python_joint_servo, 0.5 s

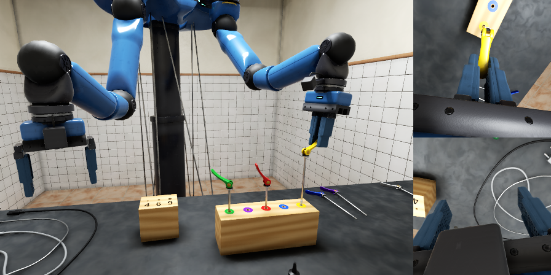R joints 34 20 94 0 -113 -34, 466 -473 214, 0 0 -100, 0 -100 0, 94. L joints -11 44 61 8 -104 93, 661 74 262, -2 -14 -99, -98 18 -1, 13. Torso joints 830. Base. Camera 961 -455 389, -82 53 -21, 54 84 -1
right.servo_j([0.587, 0.346, 1.634, -0.002, -1.979, -0.590])
right.gripper.move(0.094)
left.servo_j([-0.187, 0.766, 1.063, 0.144, -1.816, 1.616])
left.gripper.move(0.013)
torso.move(0.830)
base.move(0.000, 0.000, 0.000)

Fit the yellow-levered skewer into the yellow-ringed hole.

right.servo_j([0.588, 0.346, 1.635, -0.002, -1.980, -0.590])
left.servo_j([-0.188, 0.752, 0.872, 0.140, -1.614, 1.588])
left.gripper.move(0.000)
